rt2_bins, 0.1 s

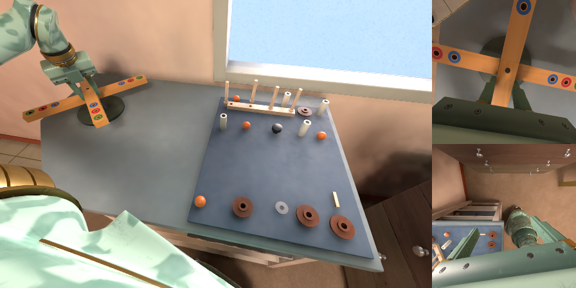R 389 -362 257, 0 0 -100, -84 -54 0, 110. L 375 634 93, 7 14 -99, 91 -42 1, 34. Base. Head 30 52. Camera 172 38 430, 53 31 -79, 50 -87 0

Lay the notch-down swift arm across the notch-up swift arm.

0 128 128 128 128 128 128 0 128 128 126 128 128 128 207 128 128 128 128 128
